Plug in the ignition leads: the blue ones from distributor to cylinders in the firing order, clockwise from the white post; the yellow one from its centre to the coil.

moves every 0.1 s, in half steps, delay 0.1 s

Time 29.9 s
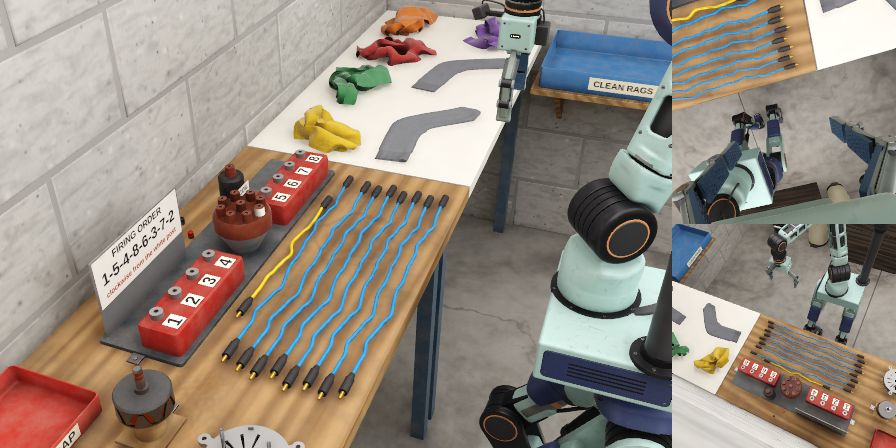C535 R581657580500600500539500592138e639589515

hold
hold
hold
hold
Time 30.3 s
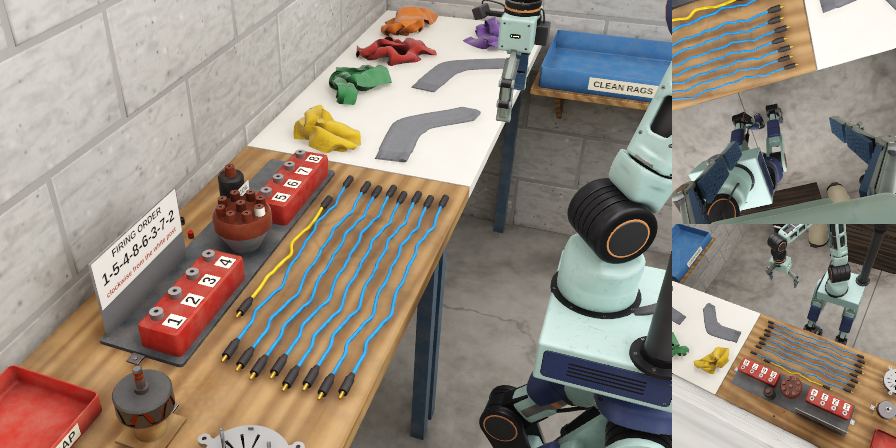C535 R581657580500600500539500592138e639589515

hold
hold
R493506503501496497495
R484512508502490495483
R472520515504484489500
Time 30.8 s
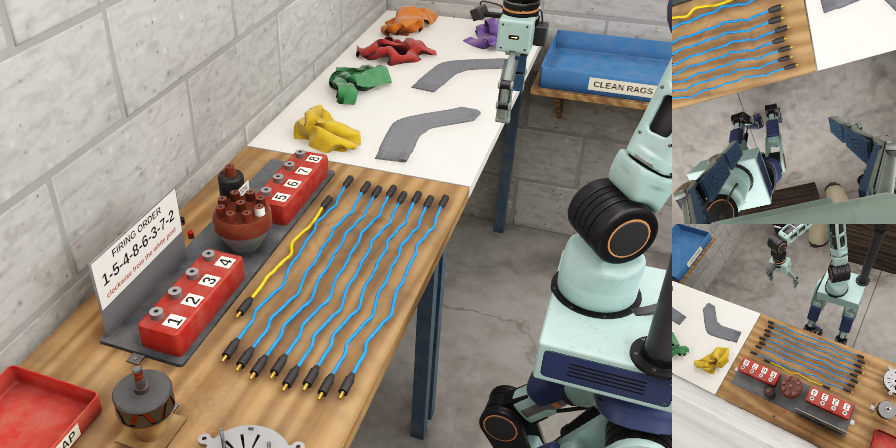C535 R580658580501600501537499593132e639589515

R464528522507478486479
R454536524508472483500
R452538525508470483475
R456532525508472485500
